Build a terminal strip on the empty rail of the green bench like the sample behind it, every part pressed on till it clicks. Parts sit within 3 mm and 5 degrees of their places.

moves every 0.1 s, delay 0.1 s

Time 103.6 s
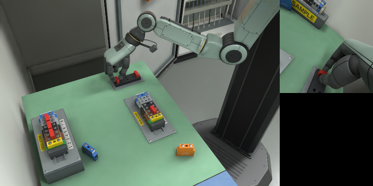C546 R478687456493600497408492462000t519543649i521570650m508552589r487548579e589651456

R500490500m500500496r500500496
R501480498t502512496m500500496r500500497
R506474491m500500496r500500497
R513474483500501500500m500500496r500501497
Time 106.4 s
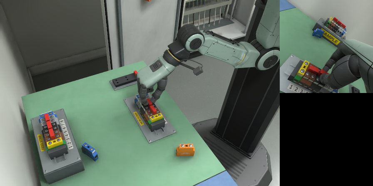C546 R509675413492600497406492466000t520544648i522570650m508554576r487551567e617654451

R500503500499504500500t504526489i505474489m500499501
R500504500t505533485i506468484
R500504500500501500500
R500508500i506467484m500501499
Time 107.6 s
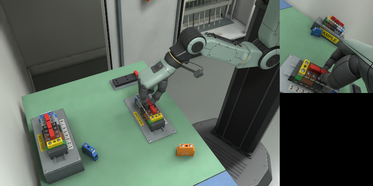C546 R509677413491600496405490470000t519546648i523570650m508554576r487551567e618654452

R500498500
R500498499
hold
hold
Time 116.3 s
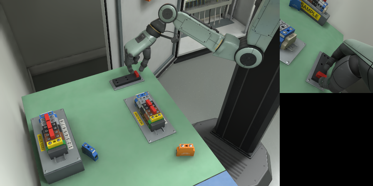C546 R498685465493600497408492462010t519535648i521577650m508553589r487548579e605654454

R500505500t500504500i500496500
R500502500t500504500
Rt500504500
Rt500504500i500496500
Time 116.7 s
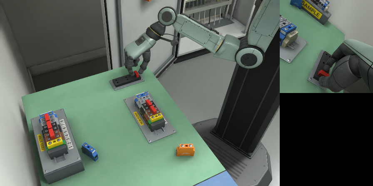C546 R498687465493600497408492461006t519538648i521574650m508553589r487548579e605654453

R500500500t500504500
Rt500504500i500496500
Rt500501500
Rt501503499i501496499m500500499
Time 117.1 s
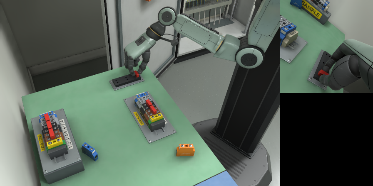C546 R498687465493600497408492461001t519542649i521571650m508553589r487548579e605654453

R500499500t501508497i501492497m500500496r500500497
R500491500t501512496i502488496r500500496
R500481499i502489496m500500496
R502477491m500500496r500500497
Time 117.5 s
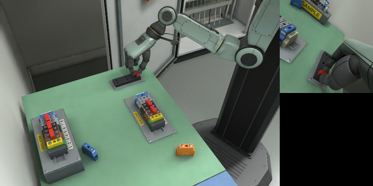C546 R498684465493600497408492461000t519543648i522569650m508553586r487549576e605654454

R504477481500501500500m500500496r500500497
R506478471t502512497m500500496r500500497
R507481463500501500500m500500496r500501497
R507485459499502500500r500501497
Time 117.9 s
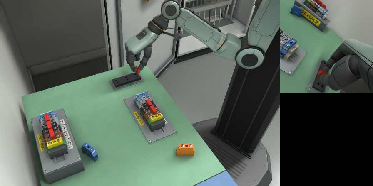C546 R500675456493600497408492463000t519543648i522569650m508553581r487549573e607654452

R508490459m500500497r500501497
R508494459500501500500
R507497459500501500500m500501497r500501498
R507499459499501500500
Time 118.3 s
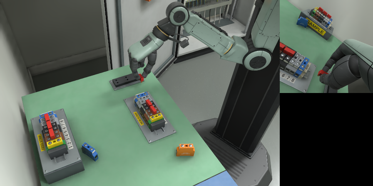C546 R503671439493600498407492465000t519544648i522569650m508553578r487550569e610654451

R508500461499501499500
R506500469499501500500r500501499
R504501479499501500500
R502501490
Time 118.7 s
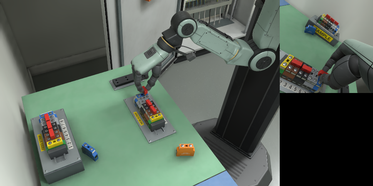C546 R505671423493600498406493467000t519544648i522569650m508554576r487551568e612654450

hold
hold
hold
hold
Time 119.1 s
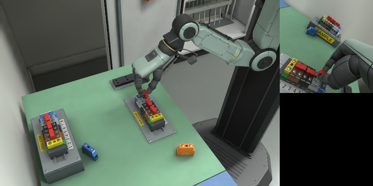C546 R506671420493600497406493467000t519544648i522569650m508554576r487551568e612654450

R500504500
R499508500501499499500
R499508501
R500506500
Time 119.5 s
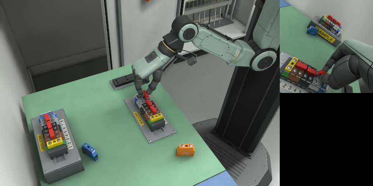C546 R506673420494600497406494466000t519544648i522569650m508554576r487551568e612654450

R500505500
R500505500
hold
hold
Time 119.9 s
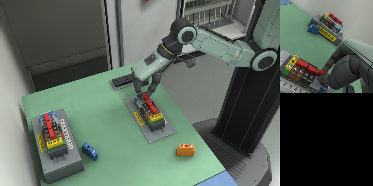C546 R506675420494600498406494466000t520544648i522569650m508554576r487551568e613654450

hold
R500501500500502500500t503520493i503481493m500500501r500500501
R500503500500504500500t505531486i506471486
R500504500t505532485i506469485
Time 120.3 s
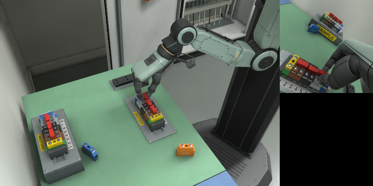C546 R506676421494600498405494468000t520544648i522569650m508554576r487551568e614654450

R500504500t505533485i506468485r500500499
R500509500t505532485
R500515500m500500499
R500521500
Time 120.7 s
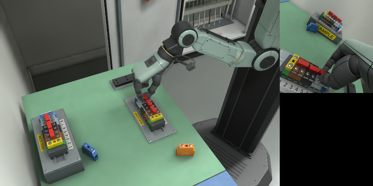C546 R506677420494600498405493470000t520545648i522569650m508554576r487551568e615654450

R500525500
R499527500
R499526500
R499517500
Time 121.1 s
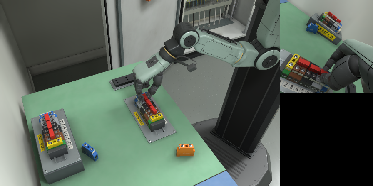C546 R506677421492600497405491470000t520546647i522569650m508554575r487551567e616654451

R499507500
R499501500
R499497500
R500497500
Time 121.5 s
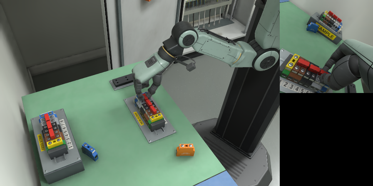C546 R506677421494600498405494470000t520545648i522569650m508554575r487551567e614655450

R500497500
hold
hold
R500499500t502517494i503483494
Rt500501500i500500501
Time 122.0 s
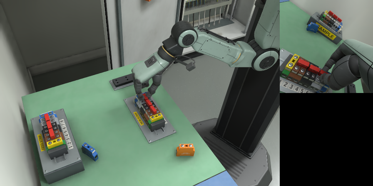C546 R506677420494600498405494470000t520544648i522568650m508554575r487551567e614654450

Rt500500499i500501500
R500499500t500500499i499501499
R500498500t500500499
R500495500i499501500
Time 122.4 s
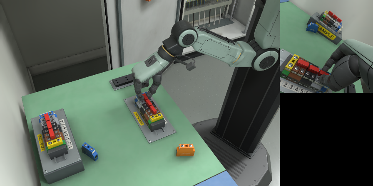C546 R506676420494600498405494469001t520542648i522571650m508554575r487551567e614654450

R500490500t500496500i499504500m500500501r500500501
R500484500t500493501i499506500m500500502r500498506
R500478500t500494501m500499509
R500474500m500499506r500499506
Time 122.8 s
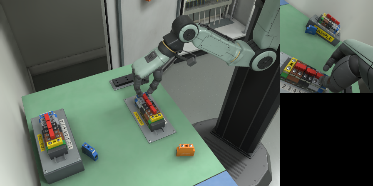C546 R506671421494600498405494469008t519537648i521575650m508554577r487550571e612654450

R500472500t500496500i499504500m499499509r500499506
R500472500t500493500i499507500m499500506r500499506
R500472500t500490500i498510500m500500506
R500473500t500489500i499511500
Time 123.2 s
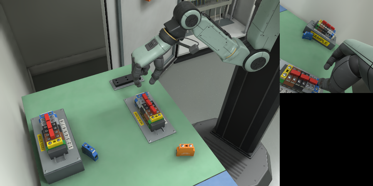C546 R506658421494600498405494470017t519531648i520582650m508552588r487548579e606654449

R500477500t500488500i499511500
R500482500
R500489500
hold
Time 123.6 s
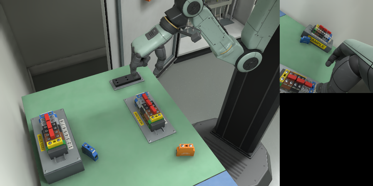C546 R506649421494600498405494469035t519518648i519594650m508552590r487548579e598653447

hold
hold
hold
hold
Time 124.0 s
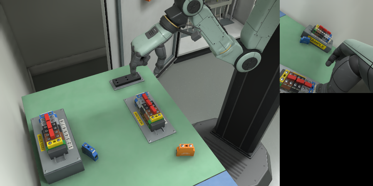C546 R506649421494600498405494469037t519518648i519594650m508552590r487548579e597653447

hold
hold
hold
hold
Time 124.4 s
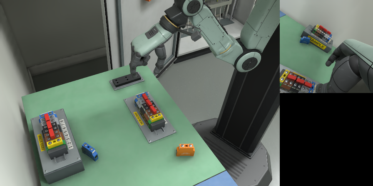C546 R506649421494600498405494469037t519518648i519594650m508552590r487548579e597653447

done
